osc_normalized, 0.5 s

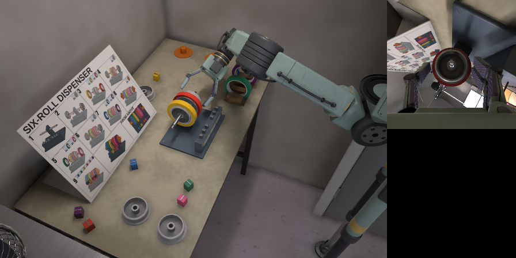R 751 141 103, 2 88 -48, -82 -27 -51, 90. Base. Camera 180 765 864, 45 -49 -74, -74 -67 -1

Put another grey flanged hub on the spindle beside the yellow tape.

[-0.108, 0.131, 0.381, -0.269, -0.223, 0.162, -0.51, 0.000, 0.000, 0.000]
